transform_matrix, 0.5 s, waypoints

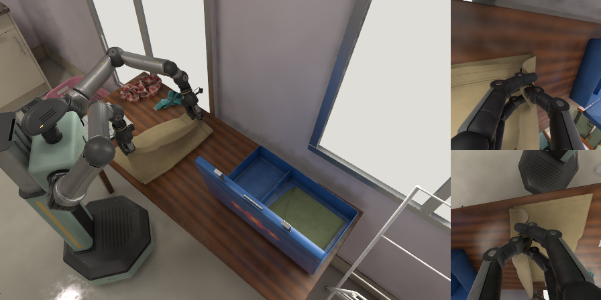R 323 5 196, 3 -8 -100, -52 85 -9, 0, tips 0 -3 142, 23 -9 140, 0 15 147, -23 -5 143. L 680 221 103, 25 -41 -88, 45 -75 48, 2, tips 0 6 144, 23 9 140, 0 -15 147, -23 -1 145. Base. Camera 543 -1008 1452, 14 58 -80, 97 -23 0
right matrix: -0.856 -0.516 0.032 0.323 -0.516 0.852 -0.082 0.005 0.015 -0.087 -0.996 0.196; gripper: 0.000; thumb: 0.000 -0.003 0.142; index: 0.023 -0.009 0.140; middle: 0.000 0.015 0.147; ring: -0.023 -0.005 0.143
left matrix: 0.856 0.454 0.246 0.680 0.516 -0.754 -0.407 0.221 0.000 0.475 -0.880 0.103; gripper: 0.002; thumb: 0.000 0.006 0.144; index: 0.023 0.009 0.140; middle: 0.000 -0.015 0.147; ring: -0.023 -0.001 0.145
base: 0.000 0.000 0.000

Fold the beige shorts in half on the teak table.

right matrix: -0.881 -0.472 0.031 0.350 -0.472 0.877 -0.085 -0.034 0.013 -0.089 -0.996 0.196; thumb: 0.000 0.017 0.129; middle: 0.000 -0.004 0.140; ring: -0.023 -0.012 0.139
left matrix: 0.882 0.413 0.227 0.719 0.472 -0.777 -0.416 0.162 0.005 0.474 -0.880 0.103; gripper: 0.000; thumb: 0.000 -0.019 0.128; index: 0.023 0.010 0.140; middle: 0.000 0.004 0.140; ring: -0.023 0.010 0.139
base: -0.027 0.021 0.049
